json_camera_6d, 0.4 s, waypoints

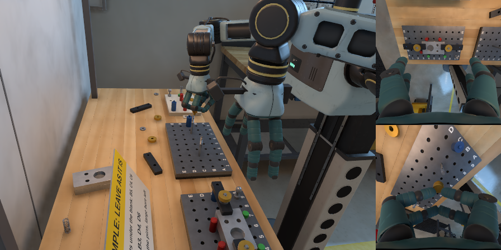R 40 -38 868, 3 90 43, 66 -34 67, 7, tips 19 -11 109, 19 12 109, -19 6 107, -19 -6 107. L 109 42 481, -8 86 50, -18 -50 84, 112, tips 19 66 131, 19 -66 131, -19 -66 131, -19 66 131. Base. Camera 516, 9 -86 -50
{"right": {"position": [0.040, -0.038, 0.868], "rotation": [-0.754, -0.262, 0.602, 0.656, -0.338, 0.675], "gripper": 0.007, "thumb": [0.019, -0.011, 0.109], "index": [0.019, 0.012, 0.109], "middle": [-0.019, 0.006, 0.107], "ring": [-0.019, -0.006, 0.107]}, "left": {"position": [0.109, 0.042, 0.481], "rotation": [-0.979, 0.020, -0.201, -0.183, -0.504, 0.844], "gripper": 0.112, "thumb": [0.019, 0.066, 0.131], "index": [0.019, -0.066, 0.131], "middle": [-0.019, -0.066, 0.131], "ring": [-0.019, 0.066, 0.131]}, "base": [0.000, 0.000, 0.000]}

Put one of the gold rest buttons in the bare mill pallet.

{"right": {"position": [0.032, 0.029, 0.885], "rotation": [-0.757, -0.261, 0.599, 0.653, -0.329, 0.682], "gripper": 0.000, "thumb": [0.019, -0.007, 0.106], "index": [0.019, 0.005, 0.105], "middle": [-0.019, 0.002, 0.104], "ring": [-0.019, -0.002, 0.104]}, "left": {"position": [0.109, 0.042, 0.481], "rotation": [-0.979, 0.020, -0.201, -0.183, -0.504, 0.844], "gripper": 0.112, "thumb": [0.019, 0.066, 0.131], "index": [0.019, -0.066, 0.131], "middle": [-0.019, -0.066, 0.131], "ring": [-0.019, 0.066, 0.131]}, "base": [0.000, 0.000, 0.000]}
